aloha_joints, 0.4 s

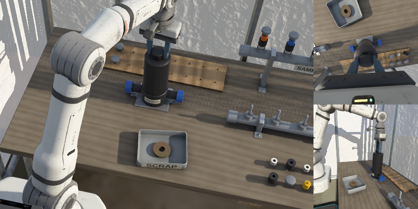R joints 21 17 90 0 74 167, 543 -182 221, -1 0 -100, 13 99 0, 40. Torso joints 371. Camera -530 -320 1354, 61 7 -79, 19 -98 6
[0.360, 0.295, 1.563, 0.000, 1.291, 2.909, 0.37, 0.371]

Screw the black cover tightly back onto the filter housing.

[0.356, 0.296, 1.563, -0.009, 1.291, 2.914, 0.48, 0.371]
